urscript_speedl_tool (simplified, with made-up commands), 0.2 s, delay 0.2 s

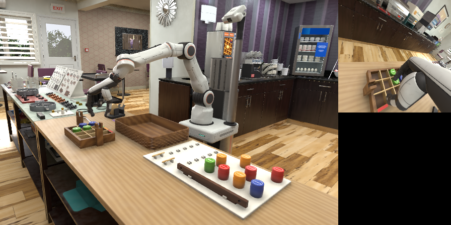R -351 318 1152, -1 100 -1, -100 -1 8, 31, tips 21 30 176, 21 103 178, 9 61 102, -14 57 91, -31 57 81. Base. Camera 1248, 1 25 97, 100 -3 0

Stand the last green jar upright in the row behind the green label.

speedl(in_tool([0.128, -0.257, -0.001, 0.00, 0.00, 0.00]), a=5)
rq_move(197)
set_thumb([0.000, 0.000, 0.000])
set_index([0.000, 0.000, 0.000])
set_middle([0.000, 0.000, 0.000])
set_ring([0.000, 0.000, 0.000])
set_little([0.005, -0.004, 0.009])
set_base([0.000, 0.000, 0.00])
